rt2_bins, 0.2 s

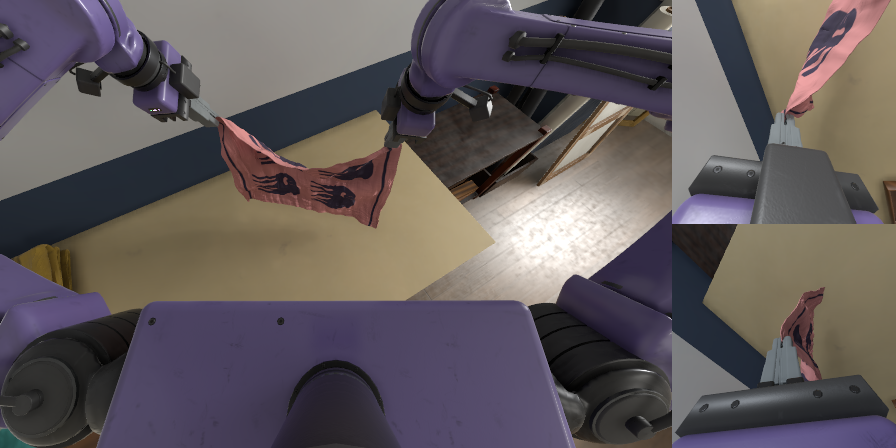R 445 -114 1148, 26 8 -96, -96 8 -26, 1. L 477 247 1171, 33 -14 -93, -94 1 -33, 2. Base. Head 0 66. Camera 110 0 1486, 41 0 -91, 0 -100 0

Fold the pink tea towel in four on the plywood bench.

0 128 127 150 128 124 137 255 114 132 139 127 133 129 255 128 128 128 128 128
